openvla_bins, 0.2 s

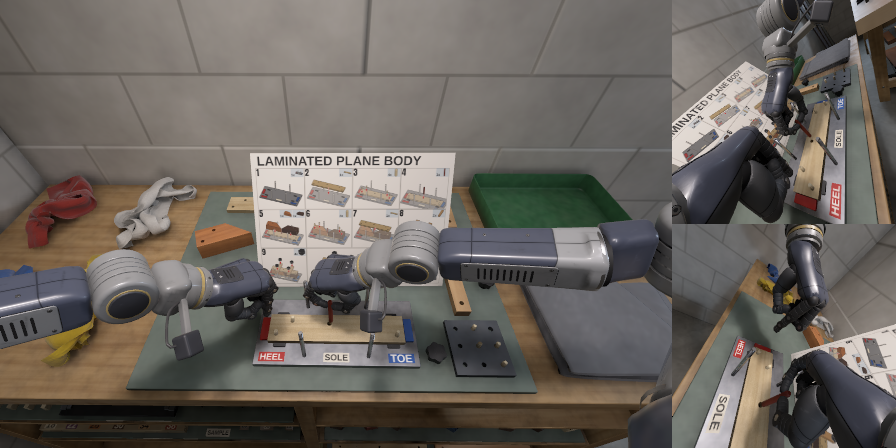R -13 155 605, -5 67 74, -93 -29 21, 0, tips 18 35 106, 21 54 108, 7 45 63, -10 43 56, -22 42 51. L -125 153 563, 16 64 75, -78 55 -30, 0, tips 21 -44 80, 17 -47 124, 6 -43 74, -10 -41 66, -22 -39 60. Base. Head 0 46. Camera 645, 0 -69 -72

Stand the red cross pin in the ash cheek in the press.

125 132 132 128 127 128 0 128 128 128 128 128 128 128 128 128 128 128 128 128 128 128 128 128 128 128 128 128 0 128 128 128 128 128 128 128 128 128 128 128 128 128 128 128 128 128 128 128 128
